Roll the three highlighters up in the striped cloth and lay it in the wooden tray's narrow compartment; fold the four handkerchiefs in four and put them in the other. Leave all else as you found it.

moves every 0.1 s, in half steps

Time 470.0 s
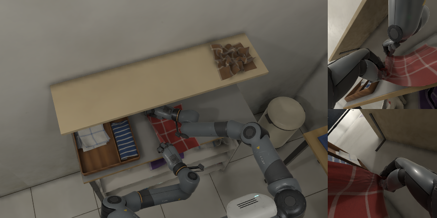C560 R490852445434571525434429525000t516544622i524555624m506553624r487549621e596785385 L511853398464577554543564437000t517456622i524443625m506445624r487450621e460809319

hold
hold
R512494502501500503500 L512492502
R527486508502500505500 L525484507501502503500
R544478514502502507500 L540476512503502503500
R552472514503500510500 L550470514503502503500e532502530
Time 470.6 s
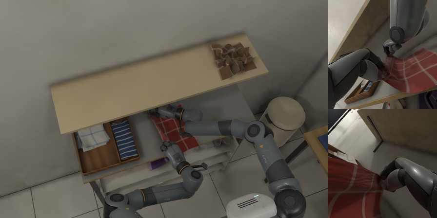C560 R495850447432568526436427524000t516544622i524555624m506553624r487549621e601784386 L516850399464576555542565437000t517456622i524443625m506445624r487450621e463810322

R556468516503500510500 L552468514503504503500e533496533
R554468515503500510500 L552468514503504503500e534496531
R553466517504500512500 L550466514504504501500e534498529
R554466515504500512500 L550464514504504501500e534496529
R554466515504500512500 L552462514503504503500e534494529
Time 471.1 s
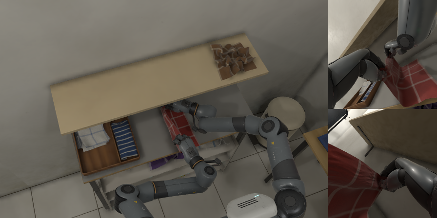C560 R511840451425560529444420521000t516544622i524555624m506553624r487549621e614779388 L530841403464573558538568438000t517457622i524443625m506445624r487450621e473809331

R552466516504500514500 L552462514503504503500e535492527
R552464516504498514500 L550462514504506501500e536490525
R552464514506498513500 L547462512504506501500e532490522
R548462513506500513500 L547458512504506501500e532488522
R548460513505500515500 L547456512504506501500e532486522
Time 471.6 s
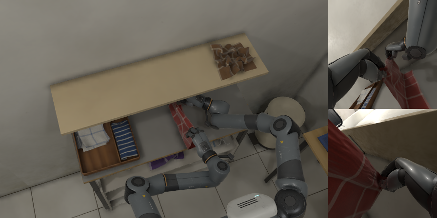C560 R525830455419549531454413517000t516544622i524555624m506553624r487549621e623776387 L543830407465571562534571438000t517457622i524443625m506445624r487450621e482806337

R548458515505500517500 L547456510504506501500e532484522
R548458515505500517500 L545456510506506502500e532482522
R548458515507500517500 L547456512506506502500
R548460515507500515500e518494496 L548458513503506503500
R550466516505500515500e514494496 L550462514
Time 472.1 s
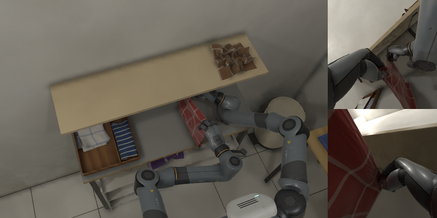C560 R538818459412535534468406512000t516544622i524555624m506553624r487549621e631774386 L556818411467567566529574439000t517457622i524443625m506445624r487450621e492802343

R551470518505500515500 L550468516502504501500
R543480515504500512500 L544478514t501494497i499508497m500503499
R532488511502500507500 L533488510t501492497i499509497
R516496508 L518494504t501490496i499510497m500504499
Lt502488495i499510496m500504498
